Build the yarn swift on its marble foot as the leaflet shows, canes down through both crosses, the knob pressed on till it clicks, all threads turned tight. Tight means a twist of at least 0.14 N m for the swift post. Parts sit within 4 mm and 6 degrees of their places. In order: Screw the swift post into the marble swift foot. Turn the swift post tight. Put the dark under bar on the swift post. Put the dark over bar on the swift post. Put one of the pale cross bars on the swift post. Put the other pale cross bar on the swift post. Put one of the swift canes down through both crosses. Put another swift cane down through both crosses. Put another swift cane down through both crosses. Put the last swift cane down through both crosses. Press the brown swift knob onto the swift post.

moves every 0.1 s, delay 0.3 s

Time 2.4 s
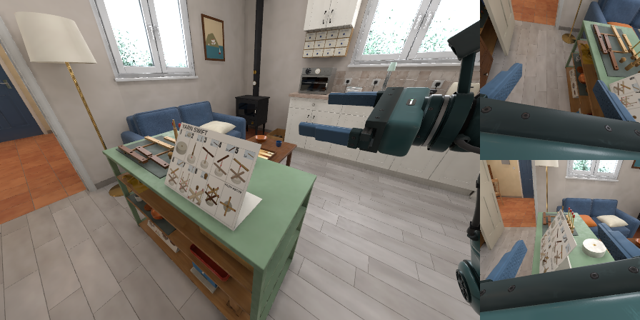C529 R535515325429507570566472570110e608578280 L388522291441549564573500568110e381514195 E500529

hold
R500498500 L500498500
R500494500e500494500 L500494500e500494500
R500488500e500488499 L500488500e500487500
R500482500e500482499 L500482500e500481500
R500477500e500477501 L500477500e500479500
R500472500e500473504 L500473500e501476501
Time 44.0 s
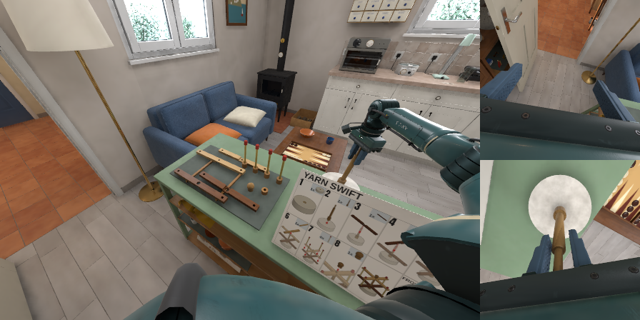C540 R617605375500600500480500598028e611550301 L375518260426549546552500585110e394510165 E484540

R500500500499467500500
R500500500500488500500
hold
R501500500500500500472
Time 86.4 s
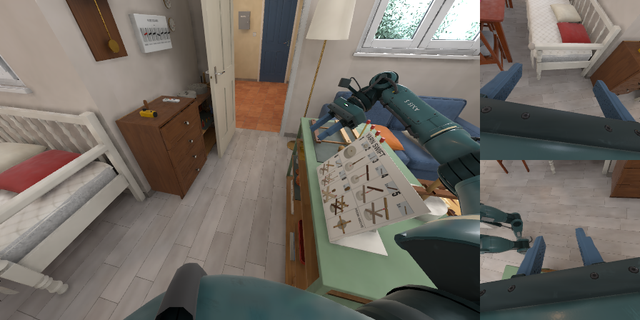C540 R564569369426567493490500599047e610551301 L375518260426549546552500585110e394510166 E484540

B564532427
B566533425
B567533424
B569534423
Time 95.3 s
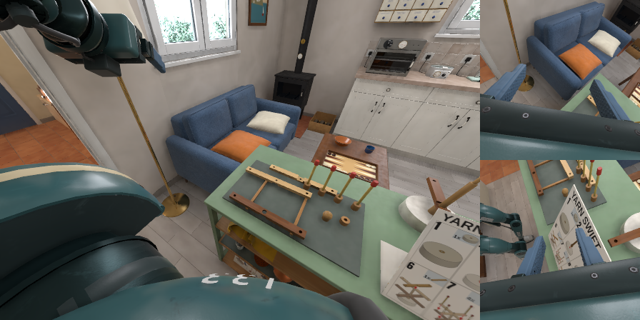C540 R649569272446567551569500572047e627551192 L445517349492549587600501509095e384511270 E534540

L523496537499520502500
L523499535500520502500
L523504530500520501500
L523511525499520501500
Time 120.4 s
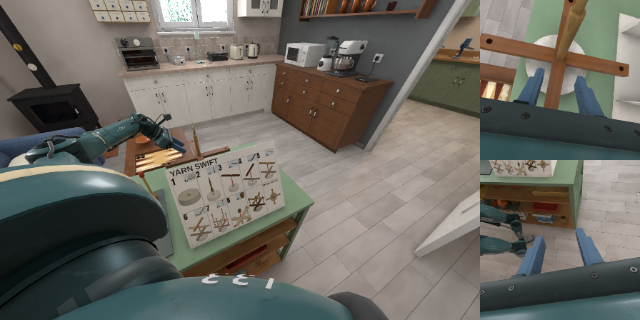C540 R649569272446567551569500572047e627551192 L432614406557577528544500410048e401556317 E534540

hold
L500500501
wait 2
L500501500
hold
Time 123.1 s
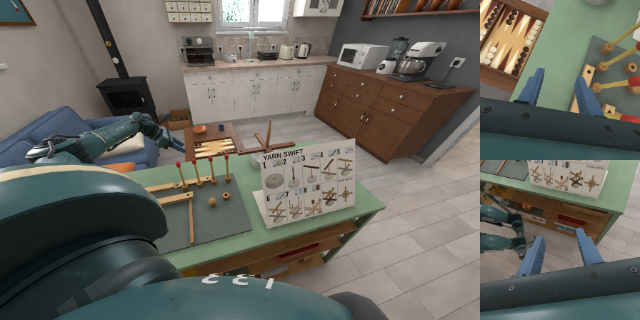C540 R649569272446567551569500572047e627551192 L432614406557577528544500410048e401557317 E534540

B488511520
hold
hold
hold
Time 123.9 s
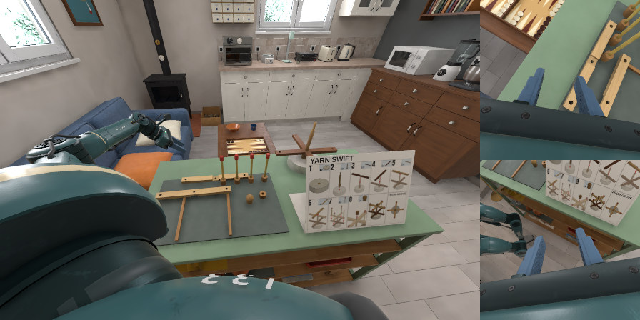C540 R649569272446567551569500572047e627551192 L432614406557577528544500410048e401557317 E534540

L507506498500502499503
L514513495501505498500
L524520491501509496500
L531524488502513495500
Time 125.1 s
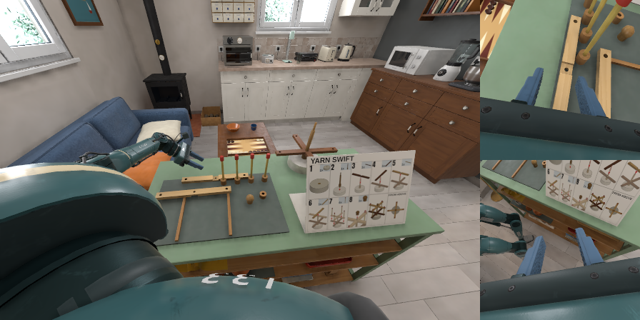C540 R649569272446567551569500572047e627551192 L455632395573567509512500401051e410571319 E534540

hold
hold
L500500500
hold
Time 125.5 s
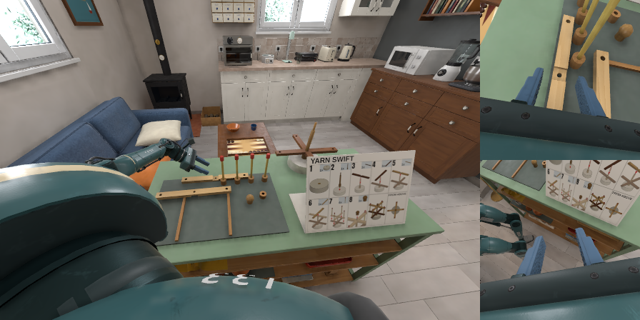C540 R649569272446567551569500572047e627551192 L461636392574567508511500401051e411573318 E534540

L501500501
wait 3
L500505499499500503500
L499511498499500506500
L499520497499500509500
L499525496499500511500
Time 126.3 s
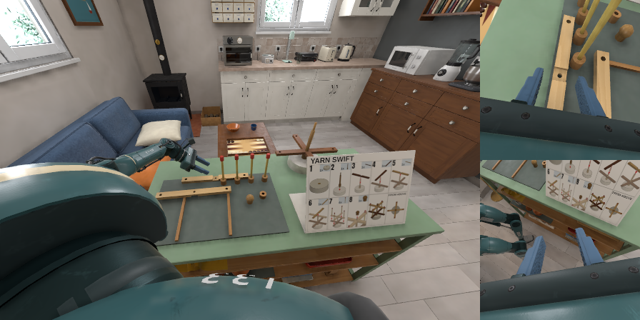C540 R649569272446567551569500572047e627551192 L461636393574567508511500401051e412573318 E534540

L499527497499500508500
L499523498500500504500
L500518500
L500511500
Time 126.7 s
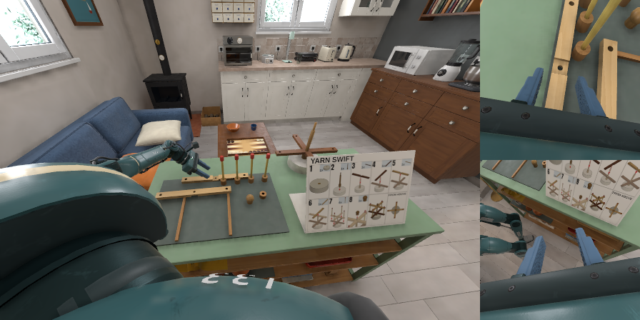C540 R649569272446567551569500572047e627551192 L460643391566575507511500401051e413574319 E534540

L500506500
hold
L500500500
hold
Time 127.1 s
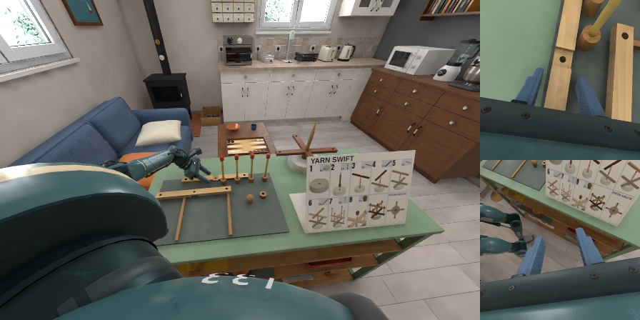C540 R649569272446567551569500572047e627551192 L460651391563577507510500401051e417577320 E534540

L500500500499500500460
L500500500499500500460
L500500500500500500460
L500500500500500500465
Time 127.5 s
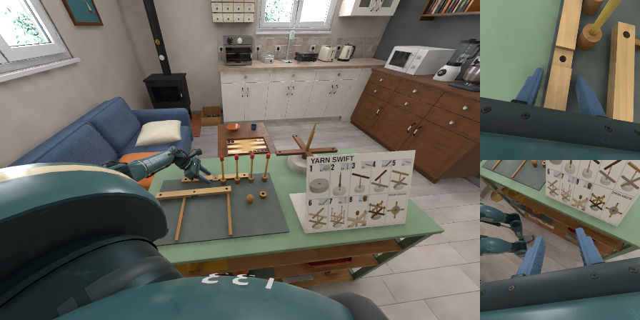C540 R649569272446567551569500572047e627551192 L460651391563577507510500401049e417577320 E534540

hold
hold
L500499500
L500495500
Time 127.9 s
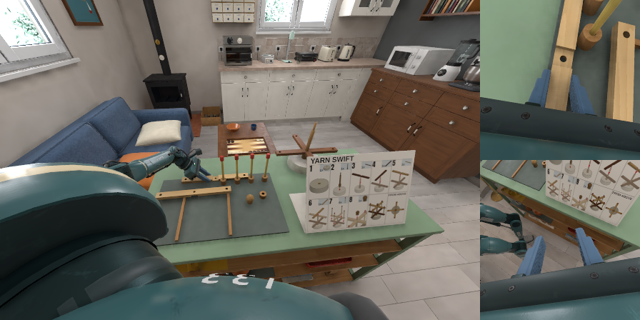C540 R649569272446567551569500572047e627551192 L460651391563577506511500401030e417577320 E534540

L500489500
L500479502
L501469505
L502461511
L504457515
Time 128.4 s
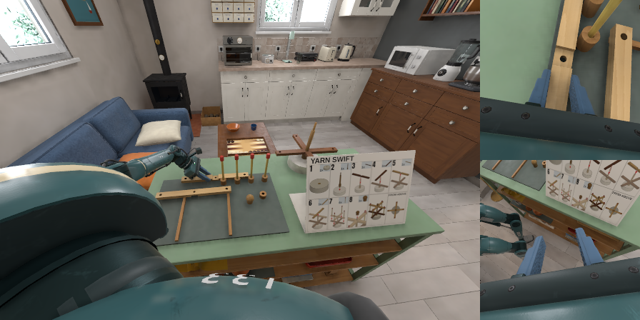C540 R649569272446567551569500572047e627551192 L460649391563578506510500401029e416576320 E534540

L509456516
L513456513
L519458507
L524461502
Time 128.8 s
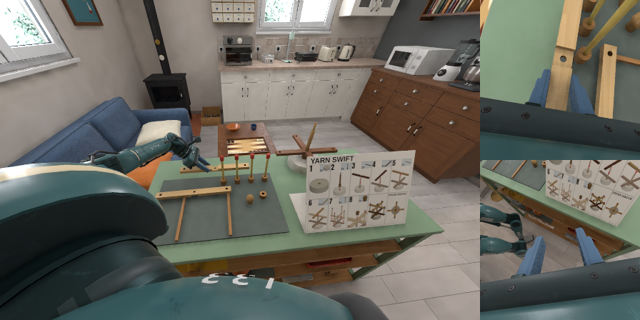C540 R649569272446567551569500572047e627551192 L461634395563578506511500401029e413569321 E534540

L527461498
L527460495
L524459493
L519460492
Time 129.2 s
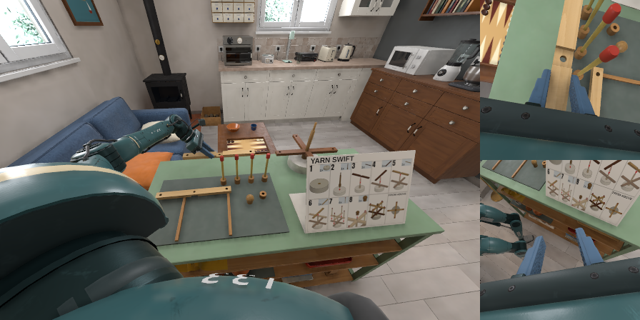C540 R649569272446567551569500572047e627551192 L467618399563578507511500401029e413564324 E534540

L512469493
L507480495
L503490498
hold
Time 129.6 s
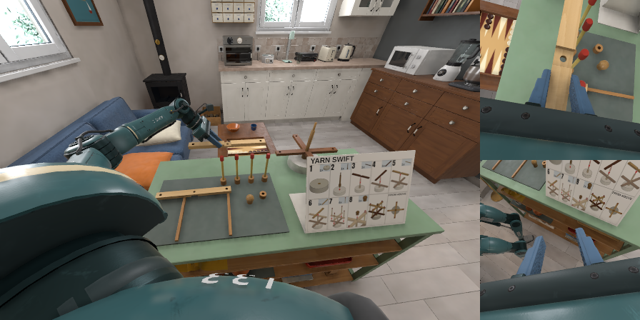C540 R649569272446567551569500572047e627551192 L479599397563578507511500401029e412559325 E534540

hold
hold
B503498496
B509492484
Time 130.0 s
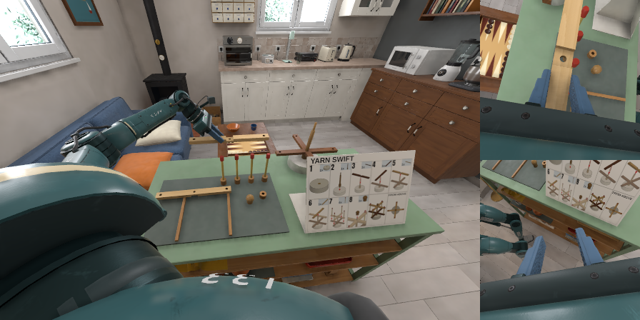C540 R649569272446567551569500572047e627551192 L481594395563577507511500401029e411557325 E534540

L501500500500500501500 B518484467
B527476450
B533470439
B536467434
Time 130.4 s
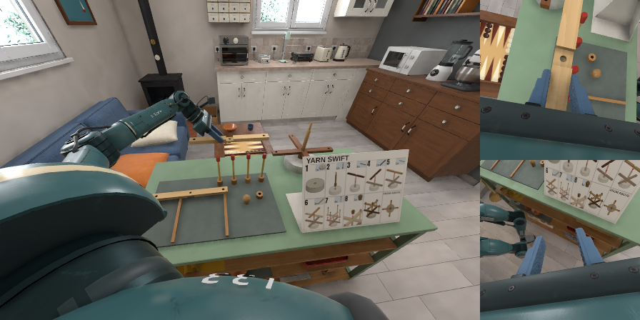C540 R649568272447567551569500572047e627551193 L481594395563577507511500401029e410557324 E534540

B536467434
B533470439
B527475449
B519482463
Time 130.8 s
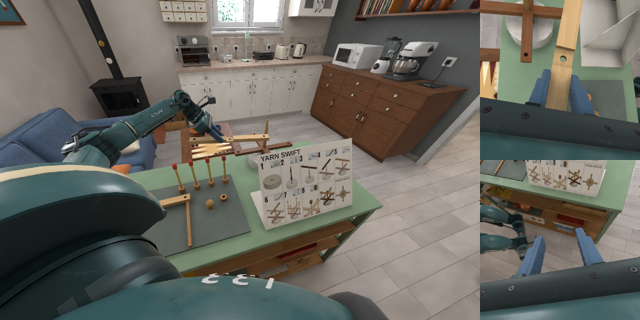C540 R649569272446567551569500572047e625551194 L481594395562578507511500401029e407557322 E534540

B510491480
hold
hold
hold
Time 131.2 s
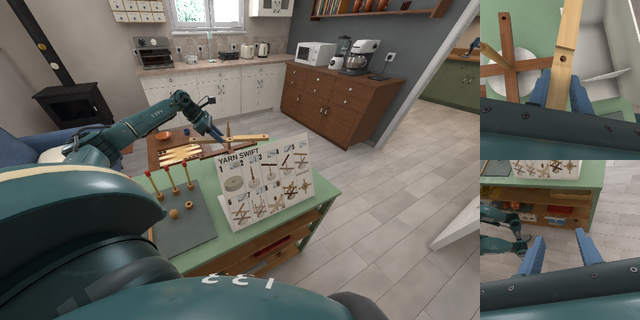C540 R649569272446567551569500572047e626551192 L481594395562578507511500401029e411557325 E534540

hold
hold
hold
hold
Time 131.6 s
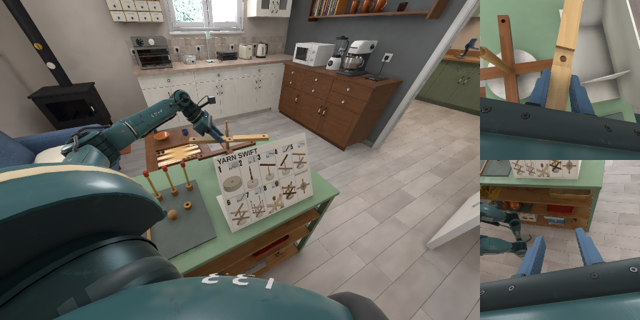C540 R649569272446567551569500572047e627551192 L481594395562578507511500401029e412557325 E534540

hold
L506498506500498500500
L513496513500495500500
L518494520500490500500
L519491524500486500500
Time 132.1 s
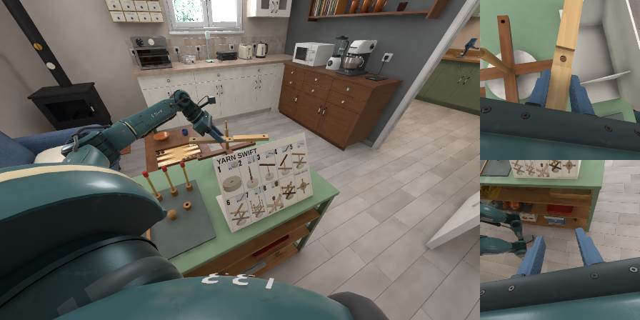C540 R649569272446567551569500572047e627551192 L481594396562578507511500401029e412557325 E534540

L516490523500483500500
L512489519501482500500
L509489517501481500500
L507490516500481500500
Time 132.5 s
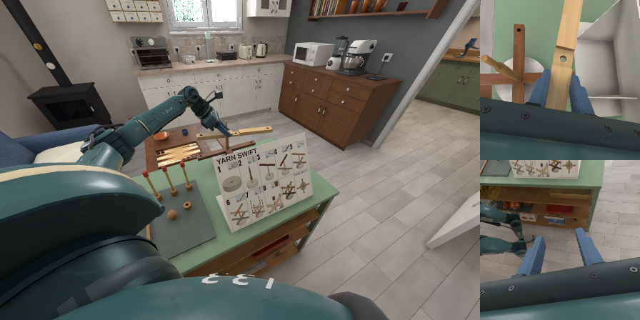C540 R649569272446567551569500572047e627551192 L489591404560578517527500404029e418558329 E534540

L505490515500481500500
L504490514500481500500
L504490514501481500500
L504491513500481500500
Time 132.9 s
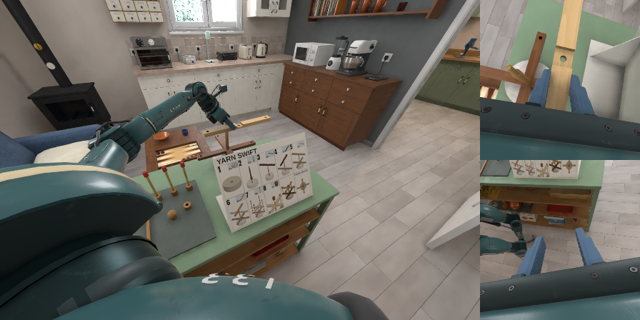C540 R649569272446567551569500572047e627551192 L492587411554578532550500413029e422557332 E534540

L503492511500481500500
L502493509500481500500
L501495508501481500500
L501496508501481500500
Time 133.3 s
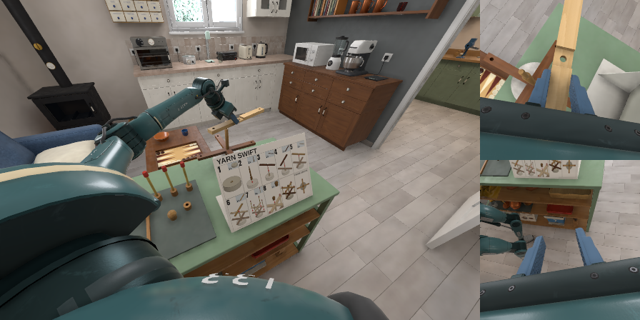C540 R649569272446567551569500572047e627551192 L494582417542578547574501433029e425556333 E534540

L501497506500481500500
L500498505500480500500
L499499504500481500500
L499500502500481500500
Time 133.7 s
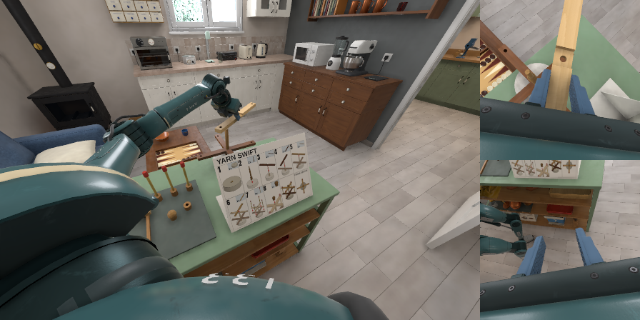C540 R649569272446567551569500572047e627551192 L495580421527577558590501456029e429555335 E534540

L499501501500481500500
L499501500501481500500
L499502499501481500500
L498503498500481501500
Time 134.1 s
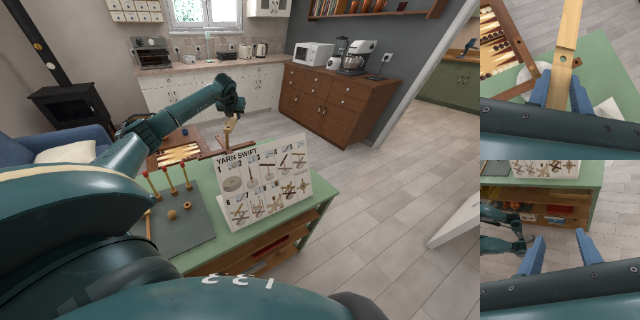C540 R649569272446567551569500572047e627551192 L494580422512577563598500480029e435555337 E534540

L498503498500481501500
L499503498500481500500
L499503498500481500500
L498502497500482500500
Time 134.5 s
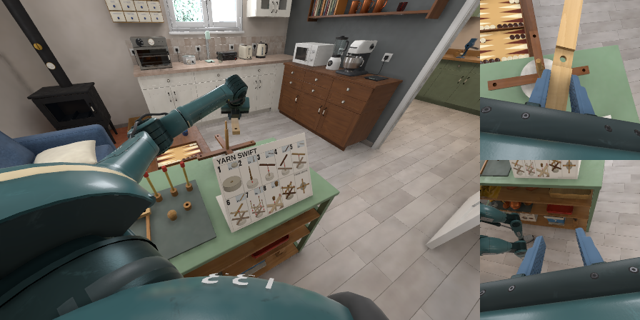C540 R649569272446567551569500572047e627551192 L494581422492577564599501512029e442555339 E534540

L499501497500486500500e514494502
L499501499501491500500
hold
L500500499500499501500
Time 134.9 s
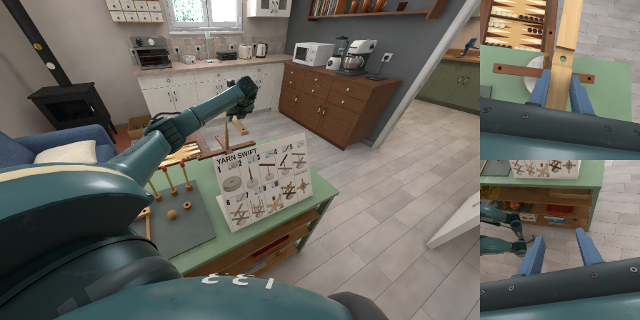C540 R649569272446567551569500572047e627551192 L493582421475577559592500538029e450555340 E534540

hold
L500499500500500500500
L499500500
L494501501e493495501
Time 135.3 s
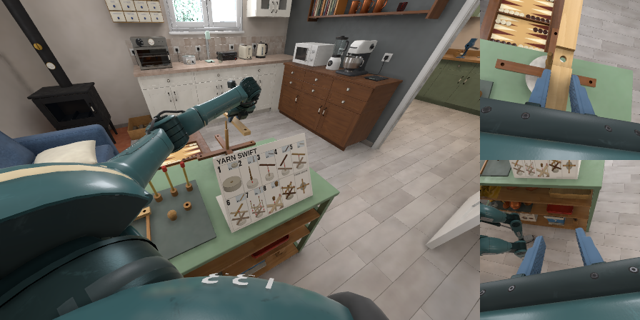C540 R649569272446567551569500572047e627551192 L493583421472576558590501543029e453553340 E534540

L488501501501500500500e486493501
L484501502502499500500e484495500
L486502501e487499499
L492504501e493501499
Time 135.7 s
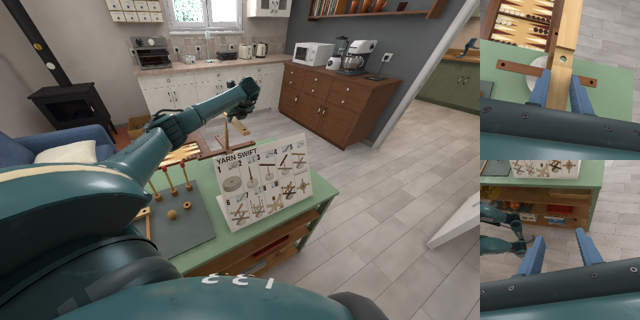C540 R649569272446567551569500572047e627551192 L491583421472576558590500543029e452553340 E534540

L497506501e498504499
L500509500
L500509500
L500506500
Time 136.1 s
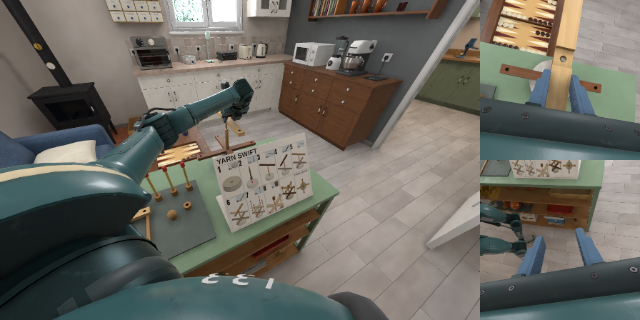C540 R649569272446567551569500572047e627551192 L487584422471575559590500544029e446552340 E534540

hold
hold
hold
L500508501
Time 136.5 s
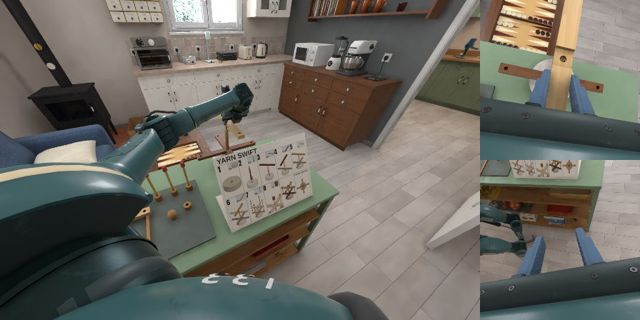C540 R649569272446567551569500572047e627551192 L486587422471575559590500544029e446553340 E534540

L500517501
L500522501
L500519501
L500513501
L500508501
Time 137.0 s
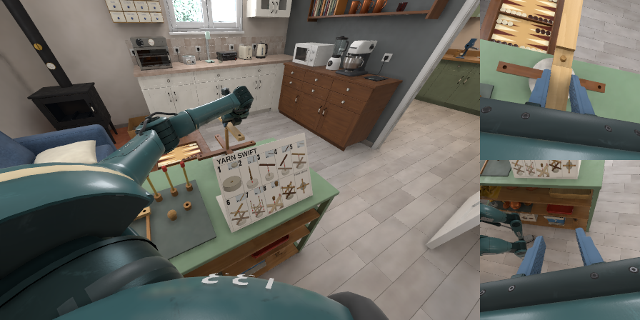C540 R649569272446567551569500572047e627551192 L486591422471576559590500544029e446555340 E534540

L500503501
hold
hold
L500502501500500500519
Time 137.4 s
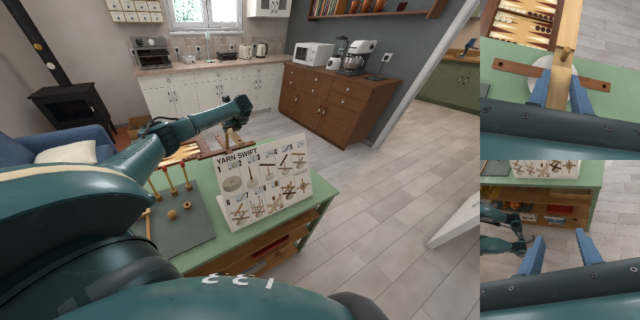C540 R649569272446567551569500572047e627551192 L487597422471576559590500544029e446557339 E534540

hold
hold
hold
hold
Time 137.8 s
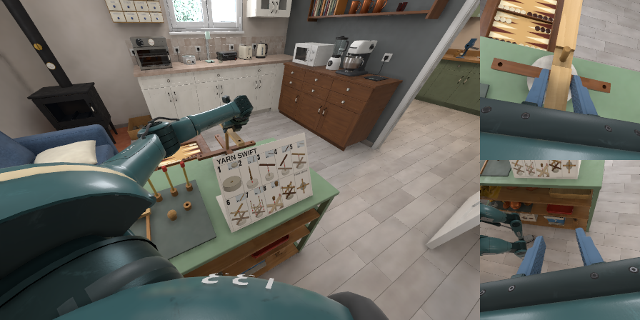C540 R649569272446567551569500572047e627551192 L487597422471575559590500544039e447557339 E534540

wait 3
L499500500
L498500499
hold
hold
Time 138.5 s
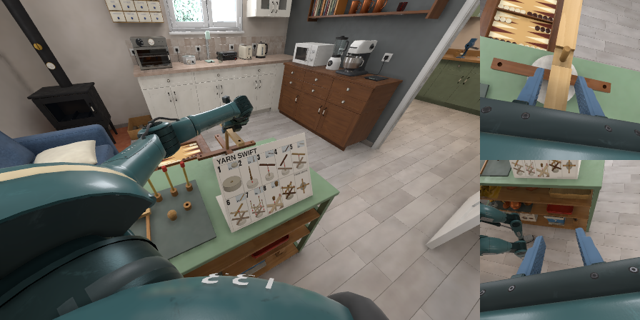C540 R649569272446567551569500572047e627551192 L487597422471575559590500544048e447557339 E534540

hold
L502496497
L504492492
L504485486
L501481482
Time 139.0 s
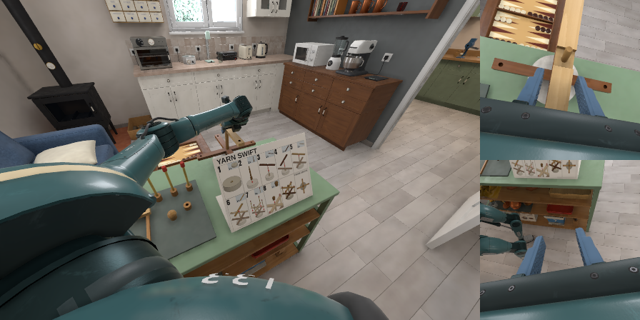C540 R649569272446567551569500572047e627551192 L486597421471575559590500544048e446557339 E534540

L487479484
L471481488
L463486489
L465492490
